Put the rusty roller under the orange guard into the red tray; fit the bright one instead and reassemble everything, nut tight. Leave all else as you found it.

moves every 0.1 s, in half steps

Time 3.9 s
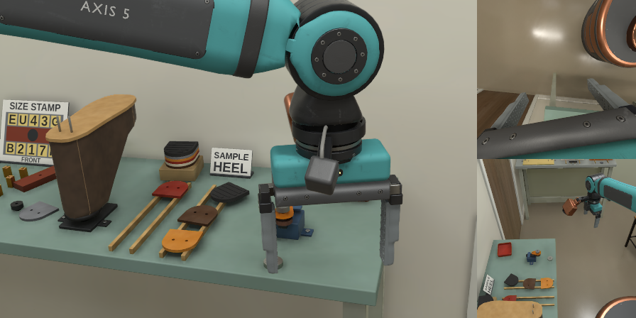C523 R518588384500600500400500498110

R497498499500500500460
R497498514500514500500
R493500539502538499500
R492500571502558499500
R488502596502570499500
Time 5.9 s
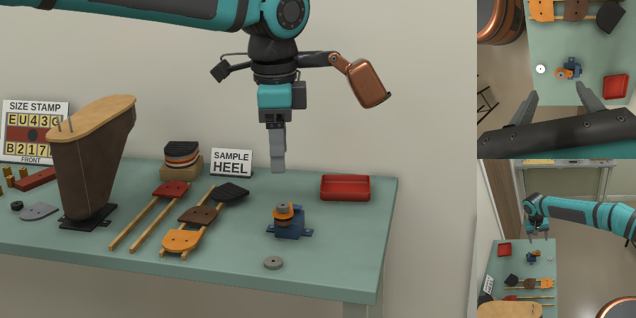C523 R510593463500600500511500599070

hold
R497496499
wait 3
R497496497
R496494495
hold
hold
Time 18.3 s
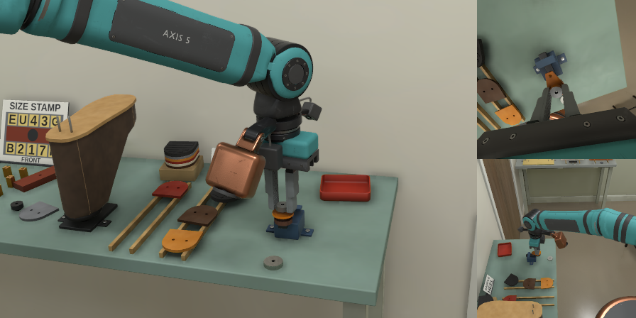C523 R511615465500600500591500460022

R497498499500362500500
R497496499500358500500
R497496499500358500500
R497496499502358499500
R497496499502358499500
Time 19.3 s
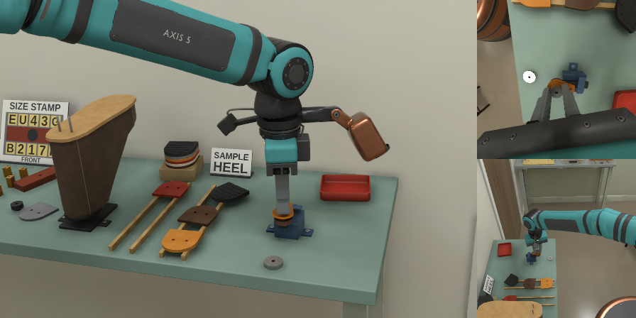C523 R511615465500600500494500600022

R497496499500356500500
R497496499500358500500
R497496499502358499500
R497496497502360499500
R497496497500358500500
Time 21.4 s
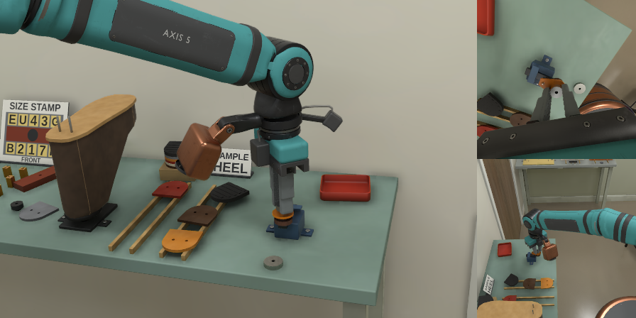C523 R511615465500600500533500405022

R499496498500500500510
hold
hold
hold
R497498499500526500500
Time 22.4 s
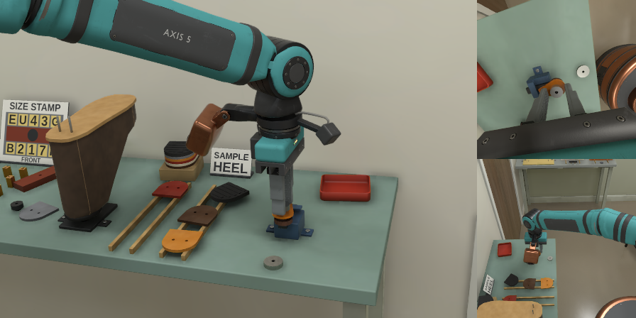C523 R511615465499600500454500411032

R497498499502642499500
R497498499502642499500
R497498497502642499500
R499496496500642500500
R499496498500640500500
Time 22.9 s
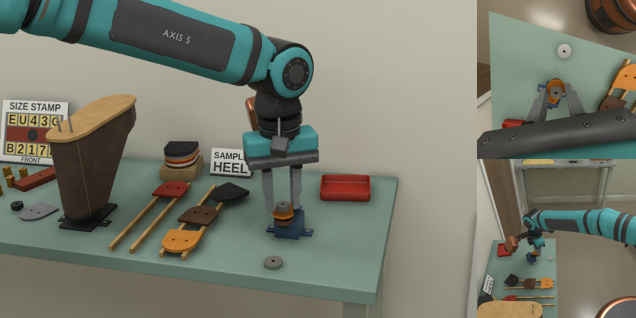C523 R511615465499600500400499494032

R499496498500640500500
R497498499499640498500
R497498499499642498500
R497496499500642500500
R499496498500642500500
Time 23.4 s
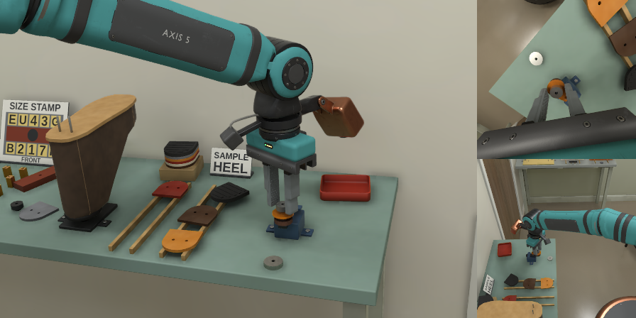C523 R511615465500600500435500576032

R499496498500640500500
R497498499500640500500
R497498499500640500500
R497498499500642500500
R499496498498642501500
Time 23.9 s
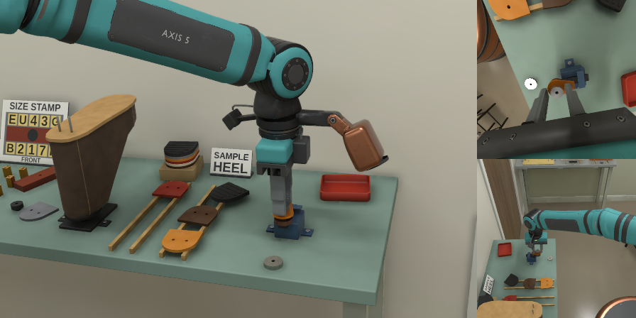C523 R511615465500600501541499591032

R499496498498642501500
R499496498498642501500
R497498499500640500500
R497498499500640500500
R497498499500640500500
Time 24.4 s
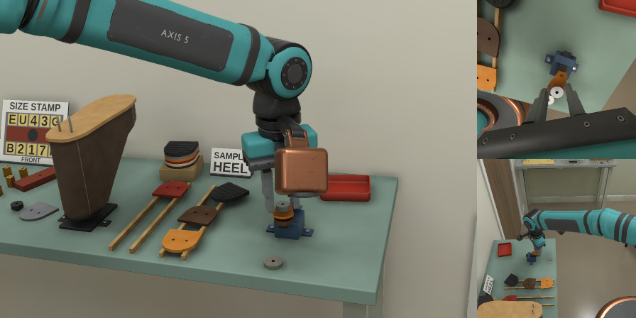C523 R510615465501600500599499512032

R499498498501642502500
R499496498501642502500
R499496498501618502500
R499496498500574500500
hold
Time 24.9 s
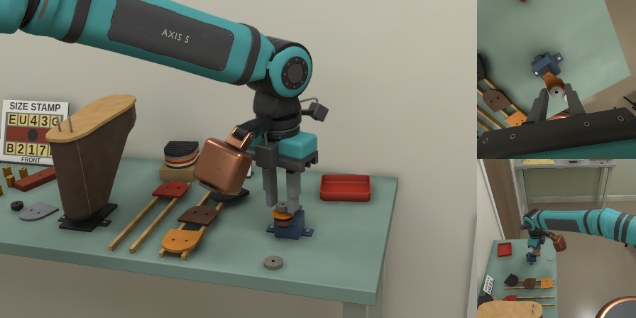C523 R511615465500600500576500435032

hold
R497498499
hold
R497498499501498502469
hold
R499496498500500500500
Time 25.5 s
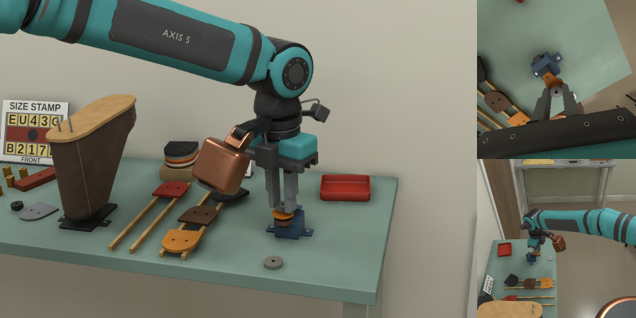C523 R511615465500600500575500434022

hold
R499496498500492500500
R497496499500454500500
R497496499500410500500
R497496499500376500500
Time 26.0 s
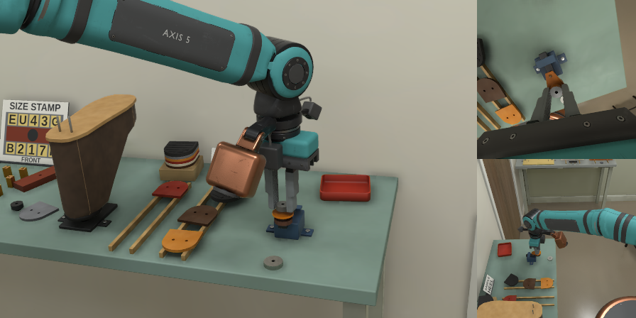C523 R511615465500600500592500460022

R497496499500364500500
R497496499500360500500
R497496499502358499500
R497496499502358499500
R497496499502358499500
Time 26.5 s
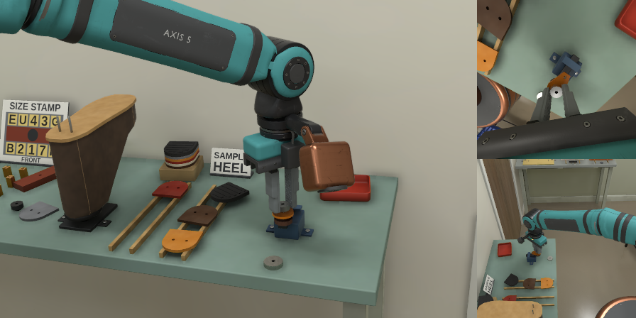C523 R511615465499600500588500548022

R497496499502358499500
R497496499502358499500
R497496499502358499500
R497496499502358499500
R497496499502358499500
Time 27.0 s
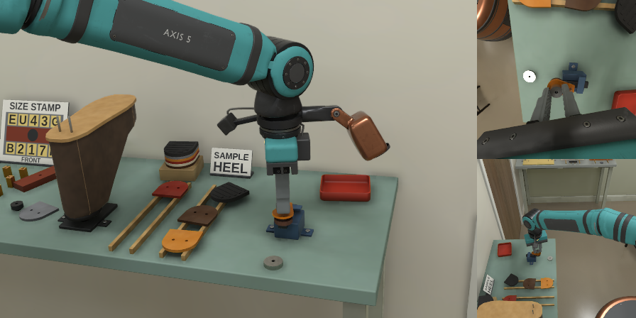C523 R511615465500600500494500600022

R497496499502358499500
R497496499502358499500
R497496497502358499500
R497496497502358499500
R497496497501358502500
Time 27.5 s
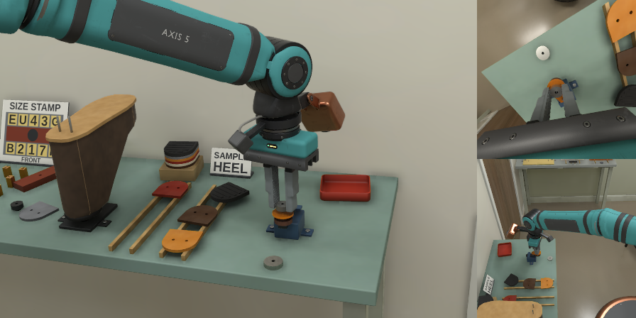C523 R511615466501600500411501546022

R497496497501358502500
R497496497500360500500
R497494497500360500500
R497494497498360501500
R497494497498358501500
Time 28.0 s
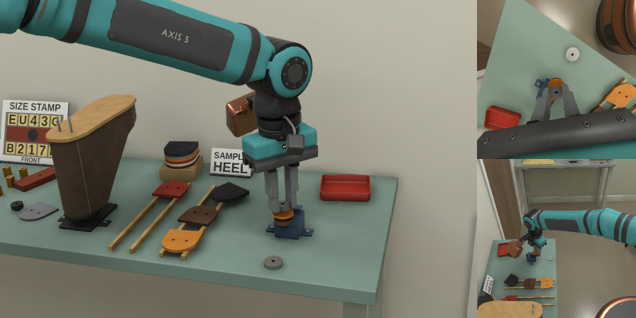C523 R511615466500600501415501448022

R499492496498358501500
R499492496500358500500
R499490496500358500500
R499490498500358500500
R499490498499366498500
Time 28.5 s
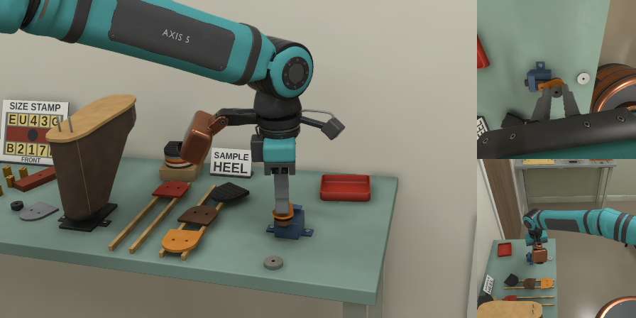C523 R511615465500600501501501400022

R499490498499404498500
hold
hold
hold
hold
R499490498500500500510
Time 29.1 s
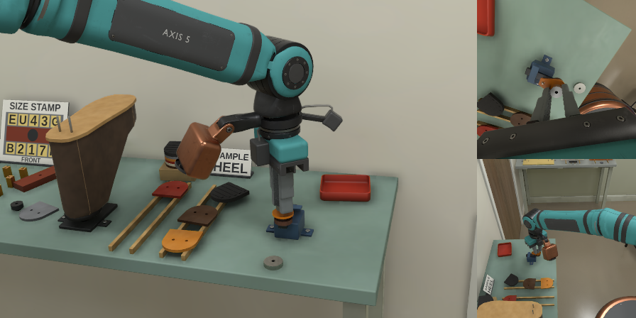C523 R511615465500600500532500405022

hold
hold
R497498499
R497498499500506500500
R497498499500542500500
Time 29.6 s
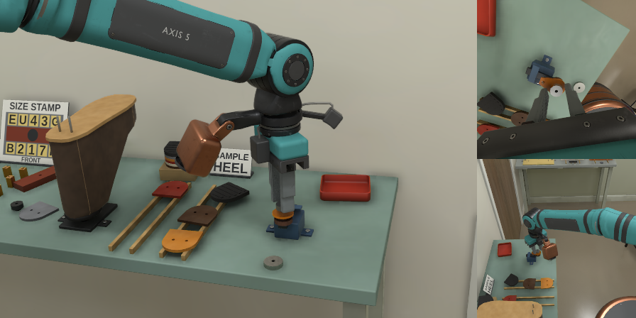C523 R511613465500600500532500405032

R499498498500586500500
R499500498500618500500
R499498498500632500500
R497498499500634500500
R497498499500636500500
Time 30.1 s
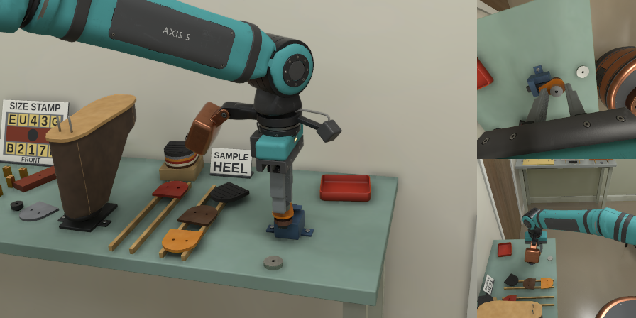C523 R511614465500600500457500410032

R497498499500634500500
R499498498500634500500
R499498498502634499500
R499498498501636497500
R497498499499636498500
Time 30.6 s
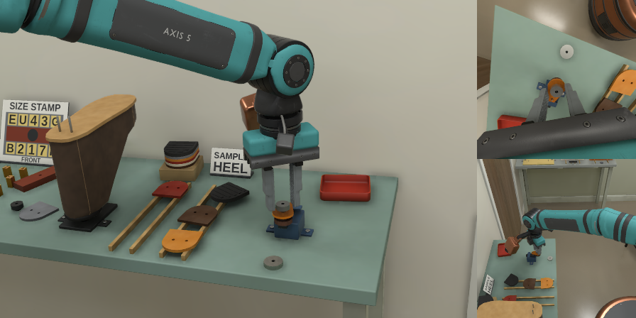C523 R511614465500600500401500485032

R497498499500636500500
R497500499500634500500
R499498496500634500500
R499498496499634498500
R499498498499634498500
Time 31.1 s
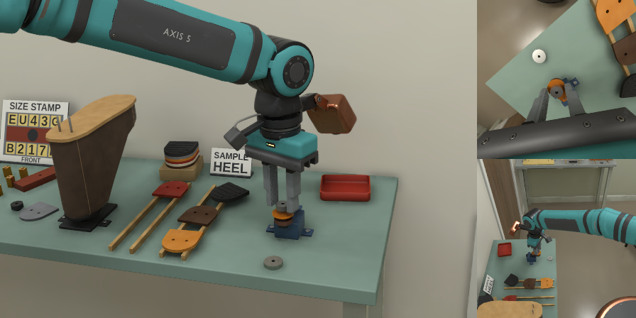C523 R511614465499600500433499574032

R497498499499634498500
R497498499500634500500
R497498499500636500500
R497498499500636500500
R497498499500636500500
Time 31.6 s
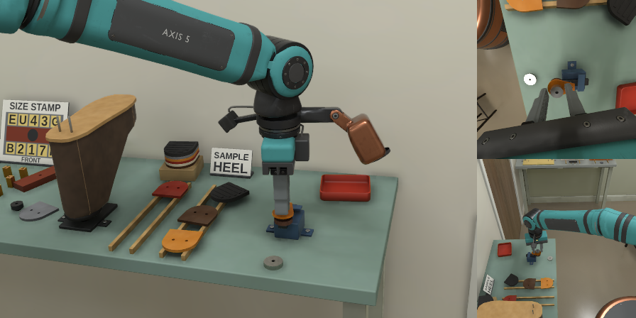C523 R511614465500600500525500597032

R499498498500634500500
R499498498500634500500
R499500498498628501500
R497498499498592501500
hold
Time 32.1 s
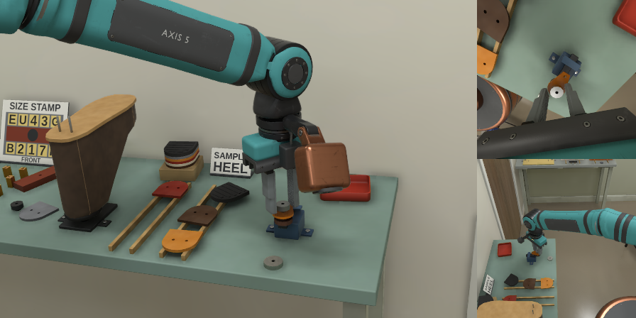C523 R511615465500600500592500539032

R499496498500516500500
R499498498
hold
hold
R497496499500500500469
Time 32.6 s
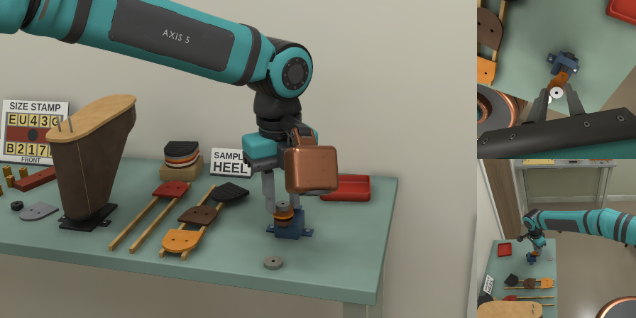C523 R511615465500600500595500532027

hold
R497496499
hold
R497496499500476500500
R497496499500434500500
R497496499500394500500
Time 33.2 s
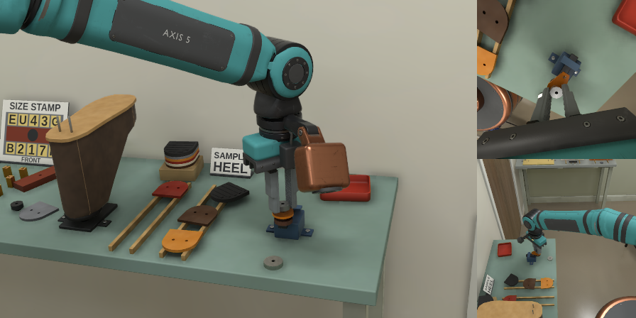C523 R511615465500600500586500550022

R497496499500372500500
R497496499502366499500
R497496499502364499500
R497496499502364499500
R497496499500364500500
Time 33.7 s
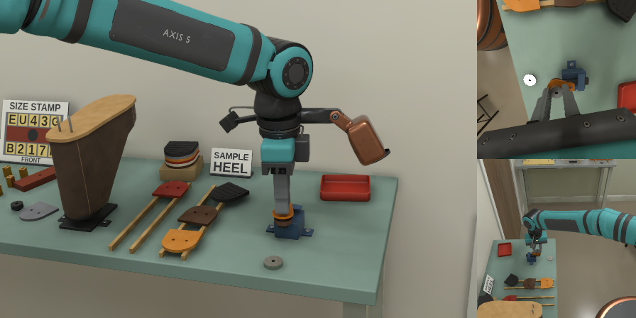C523 R511615465500600500508500600022

R497496499500364500500
R497496499500364500500
R497496499500364500500
R497496499500364500500
R497496497500364500500
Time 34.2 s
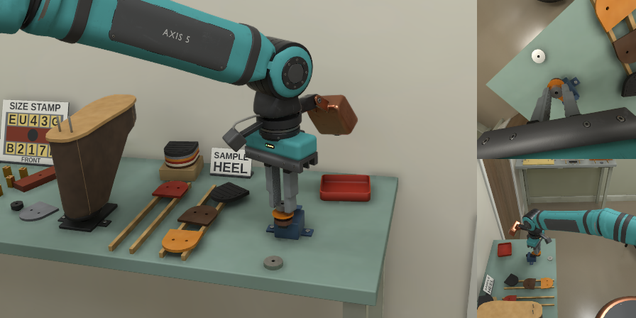C523 R511615465500600500421500561022

R497498497500366500500
R497498497500366500500
R497498497500366500500
R497496497500366500500
R497496499500364500500
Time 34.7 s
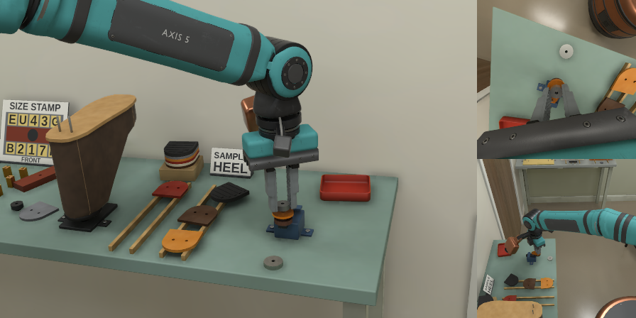C523 R511615465500600500405500469022

R497496499500364500500
R497494499500364500500
R497494499500366500500
R499494498500366500500
R499492498500366500500
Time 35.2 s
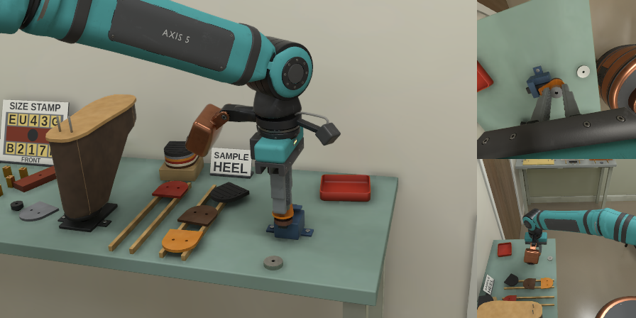C523 R511615465500600500473500404022

R499492498500366500500
R499492498500388500500
R497492499500430500500
hold
hold
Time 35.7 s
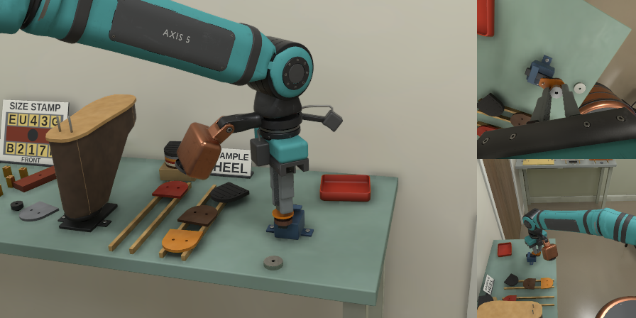C523 R511615465500600500532500405022

hold
hold
R499492498500500500510
hold
hold
hold
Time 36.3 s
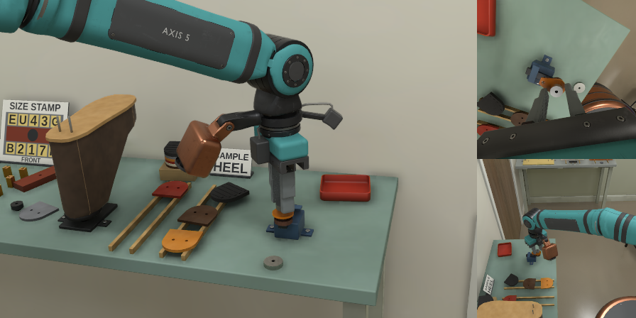C523 R511614465500600500532500405032

R497498499500506500500
R497498499500538500500
R497498499500576500500
R499500498500604500500
R499500498500616500500
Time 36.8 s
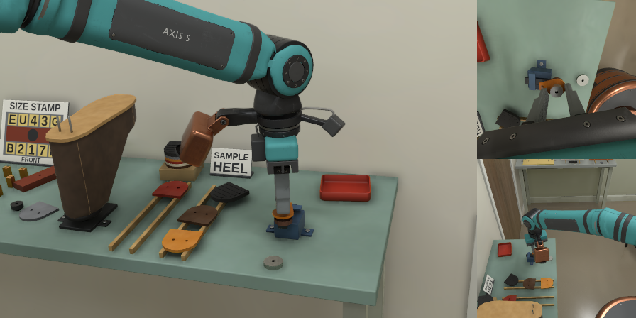C523 R511614465500600500491500400032

R499500498500620500500
R497500499500620500500
R497500499502620499500
R497500497502620499500
R499498496502620499500
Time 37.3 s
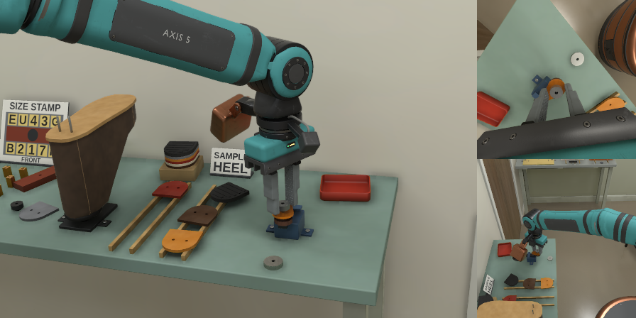C523 R511615465500600500418500443032

R499498498500620500500
R499498498500620500500
R497500499500614500500
R497498499500580500500
R497498499499542498500
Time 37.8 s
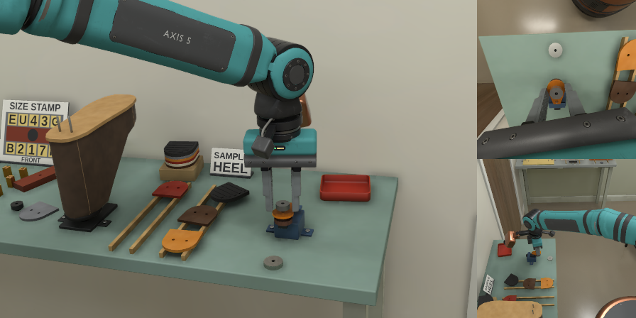C523 R511615465499600500401499513032

R499498498499514498500
hold
hold
hold
R497496499500500500469
hold
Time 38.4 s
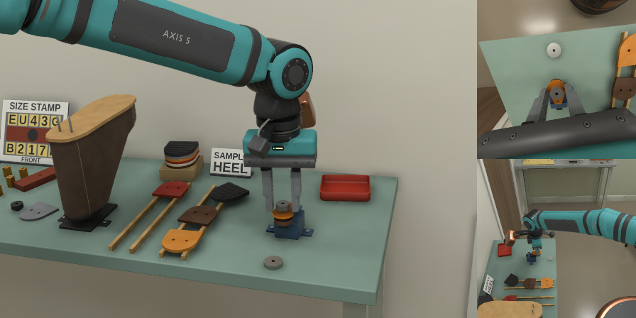C523 R511615465500600500402500519025

hold
hold
R497496499500478500500
R497496499500442500500
R497496499500406500500
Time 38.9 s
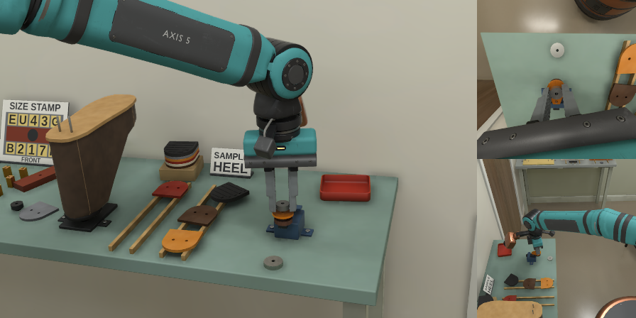C523 R511615465500600500400500502022

R497496499500388500500
R497496499500382500500
R497496499500380500500
R497494499500380500500
R497494499500380500500
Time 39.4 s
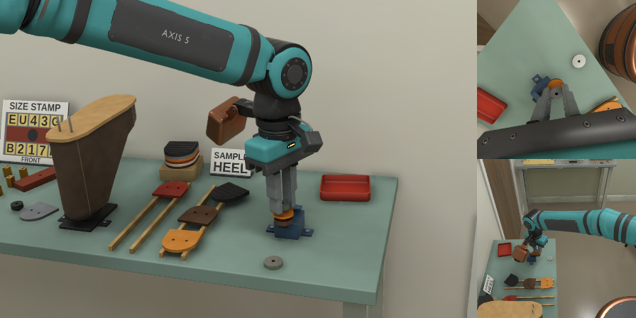C523 R511615465501600500433500425022

R497494499501380502500
R497494499501380502500
R497494499500380500500
R497494499500380500500
R497496499500402500500
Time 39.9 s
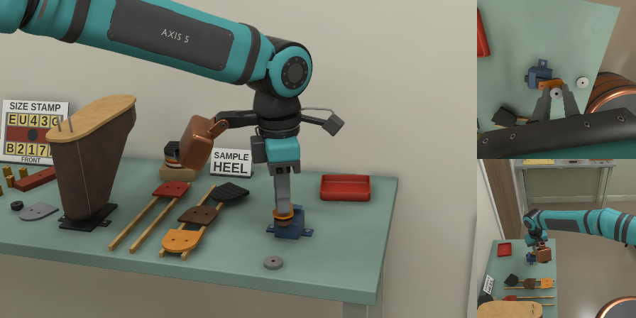C523 R511614465500600501514501401022

R497496499498438501500
hold
hold
hold
hold
R497488499
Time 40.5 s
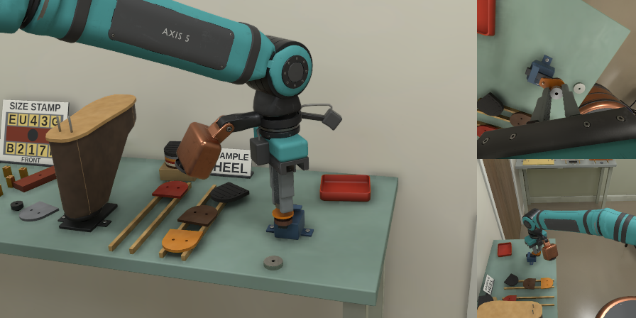C523 R511614465500600500533500406022

R497480497502506499500
R494474496502534499500
R489474493500568500500
R481482490501594502500
R469490484501604502500
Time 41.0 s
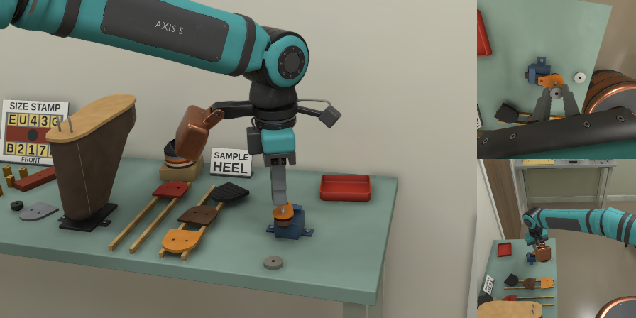C523 R509611465500600500495500400022

R458502477502604499500
R448512474500604500500
R443524472500604500500
R440534471500606500500
R443542472500606500500
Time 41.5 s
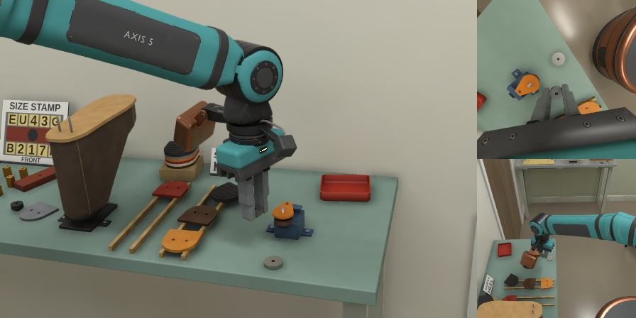C523 R498615459500600500427500431022

R448546474502606499500
R459546481502606499500
R469544484502606499500
R479540490500606500500
R486534492500600500500
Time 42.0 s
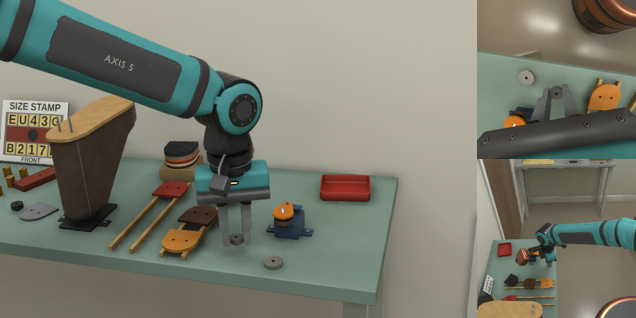C523 R491625456500600500400500501022

R494522496500570500500
R497510497500538500500
hold
hold
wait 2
R497506499
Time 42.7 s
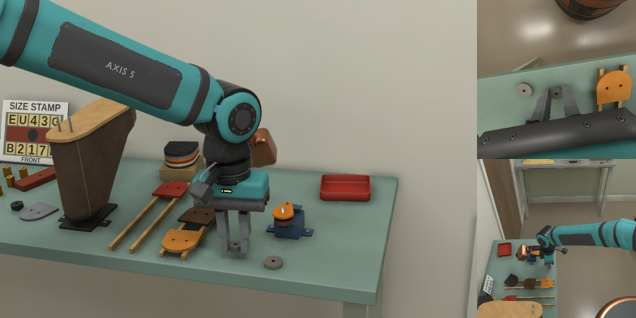C523 R490627456500600500403500525022

R497514499
R497518499
R499516498
R499510498
R499506498
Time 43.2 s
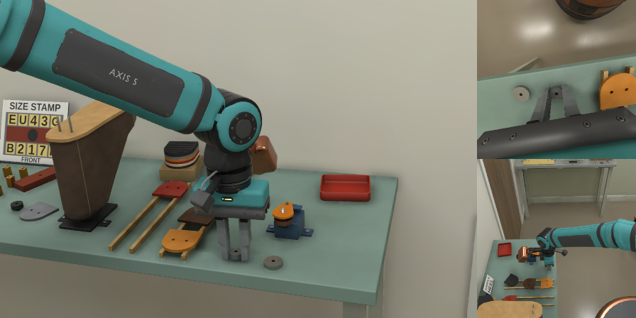C523 R490631456500600500403500525022

R499502498
hold
hold
R497502499500500500529
hold
hold
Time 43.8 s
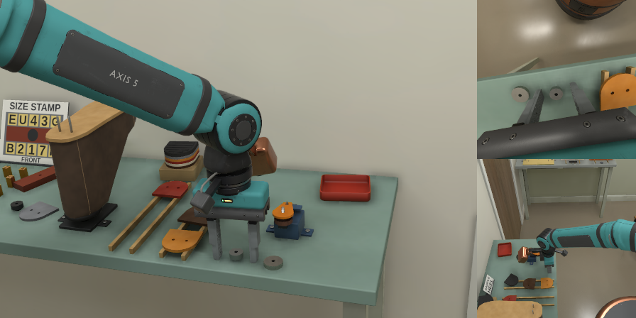C523 R490631456500600500403500525050

R499498498
R501490497503502497500
R504478499507504491500
R508466499513506484500
R515460501520506480500
R525456504525508476500
